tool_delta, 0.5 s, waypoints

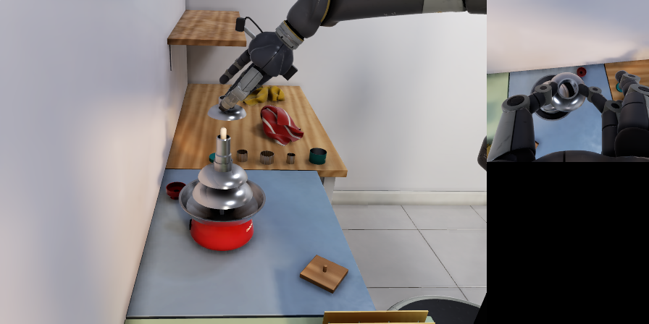R -21 295 883, -64 76 7, 11 0 99, 32, tips 0 -29 175, 30 94 176, 0 26 177, -30 108 170. Base. Camera 628, 2 46 89, 100 -4 0

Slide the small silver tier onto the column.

R496443500500500500485t500510497i500500501m500485496r500499500 B500500500
